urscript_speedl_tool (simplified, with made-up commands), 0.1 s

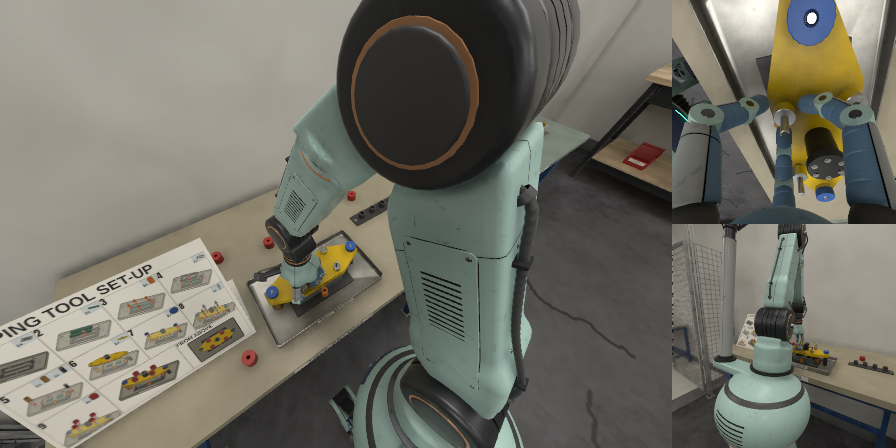R -86 595 283, -2 100 0, 13 0 99, 34, tips 0 -25 146, 21 12 146, -21 12 147. Base. Camera 694, 0 77 64, 100 0 0

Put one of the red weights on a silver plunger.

speedl(in_tool([0.000, 0.000, 0.000, 0.00, 0.00, 0.00]), a=5)
rq_move(194)
set_thumb([0.000, 0.000, 0.000])
set_index([0.000, 0.000, 0.000])
set_middle([0.000, 0.000, 0.000])
set_base([0.000, 0.000, 0.00])
